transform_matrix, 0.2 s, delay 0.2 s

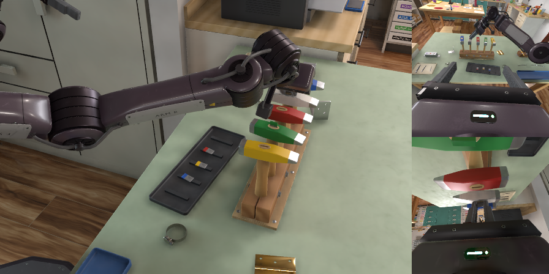R 785 -124 195, 46 49 -74, -73 68 0, 14. L 433 140 345, 64 -67 -38, -72 -69 0, 110. Camera 366 -808 716, 24 73 -64, 94 -34 -3
right matrix: -0.508 -0.730 0.457 0.785 -0.545 0.683 0.486 -0.124 -0.667 -0.003 -0.745 0.195; gripper: 0.014
left matrix: 0.264 -0.725 0.636 0.433 -0.274 -0.689 -0.671 0.140 0.925 0.003 -0.380 0.345; gripper: 0.110

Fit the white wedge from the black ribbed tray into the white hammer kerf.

right matrix: -0.507 -0.730 0.459 0.784 -0.546 0.684 0.485 -0.123 -0.667 -0.004 -0.745 0.198; gripper: 0.060
left matrix: 0.263 -0.725 0.637 0.432 -0.274 -0.689 -0.671 0.140 0.925 0.002 -0.380 0.346
